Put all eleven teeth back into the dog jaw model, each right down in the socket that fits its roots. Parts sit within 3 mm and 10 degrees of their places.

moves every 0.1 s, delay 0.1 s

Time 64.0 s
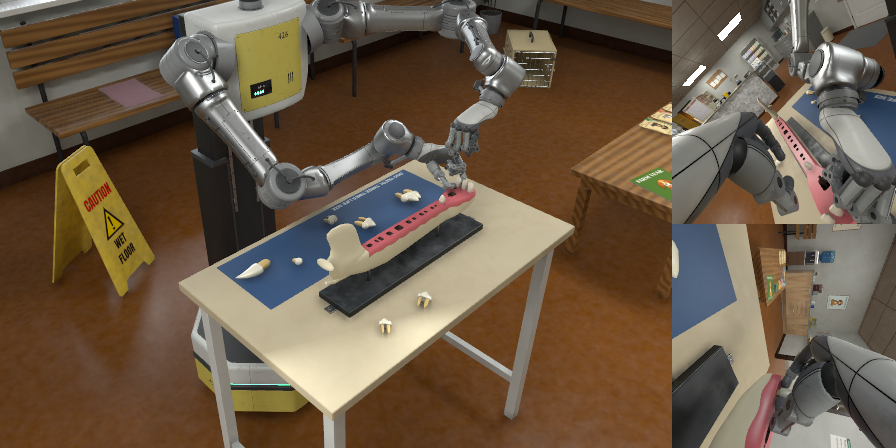C535 R574733629555558440576495565008t517532622i518566623m507548571r489546563e454714598 L572706621496598483581513557013t516470622i518429624m507453580r489456571e577647724

R496493502i499504500m500500506r500499505
R494490504t500501500i500499500m499500504r500499504
R493486506m499500503r500499503
R493485506m500500502
R496491504t500502500
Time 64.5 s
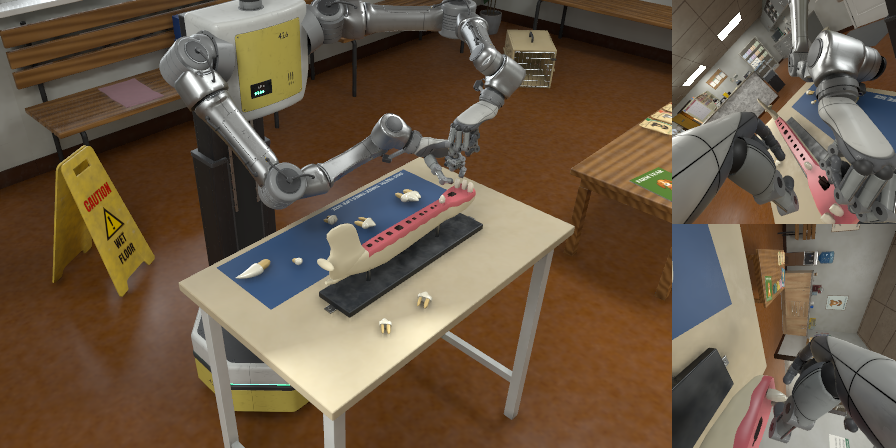C535 R572729631555558440576495565015t516528622i517573624m506547579r489544570e454714598 L572706621496598483581513557013t516470622i518429624m507453580r489456571e577647724

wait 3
R498499500
hold
R497499500
hold
hold
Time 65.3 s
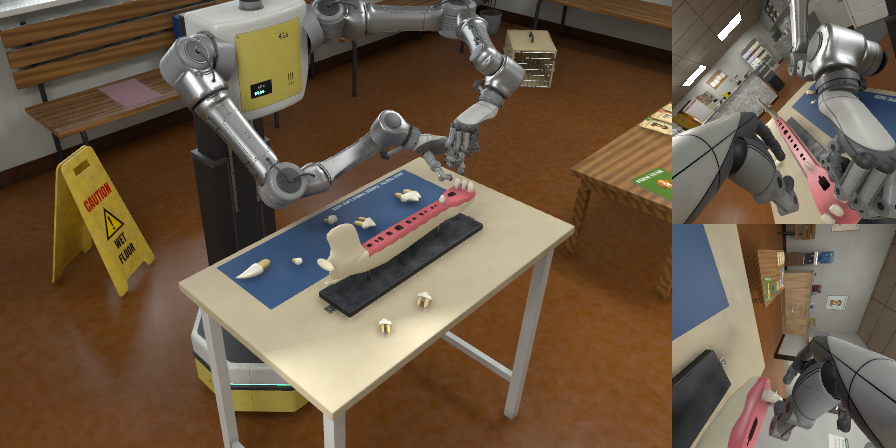C535 R571727631555558440576495565014t516529622i518572624m507547580r489544571e454713598 L572706621495598483581513557013t516470622i518429624m507453580r489456571e577647724

hold
R498498501i500501500
Rt499495505i499508506
Rt496482511i498522512
R499499500t494469511i499531510
Rt494469505i500525504
